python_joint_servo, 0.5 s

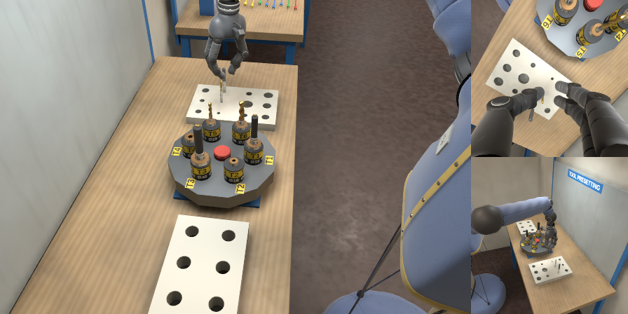R joints 130 46 -125 109 -73 23 104, 738 -312 201, 4 6 -100, 70 71 7, 18, tips 0 -21 177, 15 19 178, -15 19 178. Torso joints 615. Base. Camera 360 629 805, 25 -67 -70, -94 -34 0
arm.servo_j([2.263, 0.803, -2.181, 1.902, -1.270, 0.395, 1.810])
arm.gripper.move(0.018)
arm.move_thumb(0.000, -0.021, 0.177)
arm.move_index(0.015, 0.019, 0.178)
arm.move_middle(-0.015, 0.019, 0.178)
torso.move(0.615)
base.move(0.000, 0.000, 0.000)

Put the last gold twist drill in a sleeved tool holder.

arm.servo_j([2.201, 0.817, -2.239, 1.774, -1.246, 0.358, 1.673])
arm.move_index(0.015, 0.020, 0.178)
